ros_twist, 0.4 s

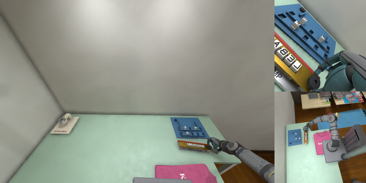R 385 -352 846, 0 0 -100, 99 -12 0, 18, tips 8 16 105, 18 57 105, 6 38 58. Base. Camera 27 160 1576, 81 3 -58, 3 -100 0

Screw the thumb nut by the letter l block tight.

twist: {linear: {x: 0.000, y: 0.000, z: 0.000}, angular: {x: 0.00, y: 0.00, z: 0.00}}
gripper: {position: 0.000}
thumb: {thumb_x: 0.004, thumb_y: 0.032, thumb_z: -0.001}
index: {index_x: -0.001, index_y: -0.031, index_z: -0.005}
middle: {middle_x: 0.000, middle_y: 0.000, middle_z: 0.000}
cmd_vel: {linear: {x: 0.000, y: 0.000}, angular: {z: 0.000}}
